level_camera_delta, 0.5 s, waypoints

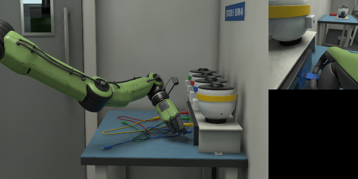R 177 380 1426, 54 84 -1, -4 1 -100, 4, tips 17 33 106, 18 59 109, 7 45 63, -10 43 56. Base. Camera 406, 0 16 99, 100 1 0

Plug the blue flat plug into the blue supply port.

R503503500500500501496t504525484i506475482m500500500r500501500 B500500500
